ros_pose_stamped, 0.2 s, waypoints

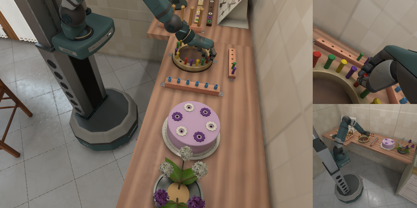R 692 153 933, 30 18 -94, 95 4 31, 0, tips 16 42 122, 20 56 125, 3 58 125. Base. Camera 804 -607 1537, -27 53 -80, 89 45 0
pose: {position: {x: 0.6919, y: 0.1533, z: 0.9333}, orientation: {x: 0.672, y: 0.719, z: 0.170, w: 0.046}}
gripper: {position: 0.0000}
thumb: {thumb_x: 0.0158, thumb_y: 0.0418, thumb_z: 0.1222}
index: {index_x: 0.0204, index_y: 0.0559, index_z: 0.1251}
middle: {middle_x: 0.0034, middle_y: 0.0577, middle_z: 0.1254}
base: {forward: 0.0000, left: 0.0000, turn_left: 0.000}

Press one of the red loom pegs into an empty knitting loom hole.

pose: {position: {x: 0.6921, y: 0.1531, z: 0.9322}, orientation: {x: 0.672, y: 0.719, z: 0.169, w: 0.044}}
thumb: {thumb_x: 0.0163, thumb_y: 0.0463, thumb_z: 0.1207}
index: {index_x: 0.0204, index_y: 0.0524, index_z: 0.1241}
middle: {middle_x: 0.0039, middle_y: 0.0553, middle_z: 0.1244}
base: {forward: 0.0001, left: 0.0000, turn_left: 0.000}
